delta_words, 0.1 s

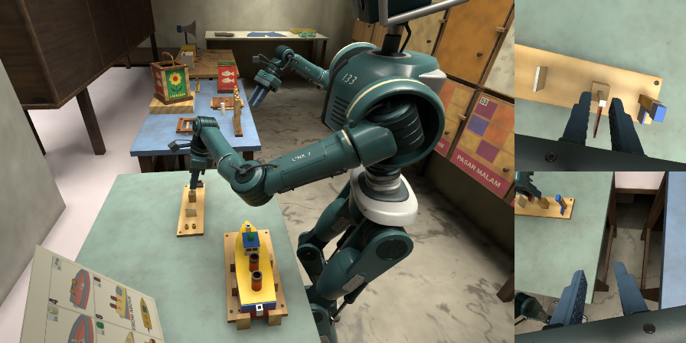R -6 378 1080, -54 80 -28, -46 0 89, 33. L -203 556 780, -26 96 -4, -14 0 99, 22. Base. Camera 1441, 1 54 84, 100 -2 0

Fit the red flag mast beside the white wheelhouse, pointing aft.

R right 0 L down 4 tipaway 0 B500500500
